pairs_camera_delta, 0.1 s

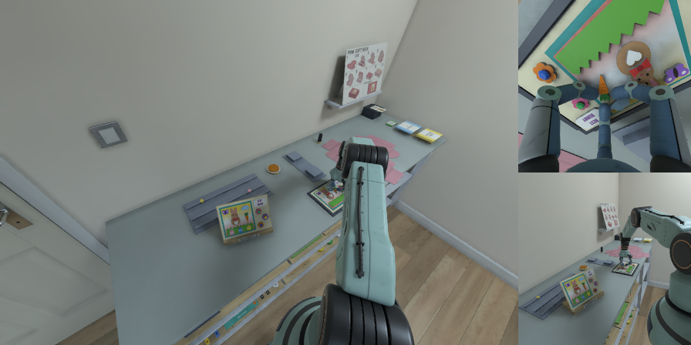R 395 86 1017, 0 73 68, -84 -37 41, 21, tips 0 -18 133, 16 10 133, -16 9 133. Base. Camera 769, 0 -73 -68

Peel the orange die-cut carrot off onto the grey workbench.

position x=+0 y=+0 z=+0 grip=-1 thumb thumb_x=+0 thumb_y=+3 thumb_z=+0 index index_x=-2 index_y=-1 index_z=+0 middle middle_x=+2 middle_y=-1 middle_z=+0
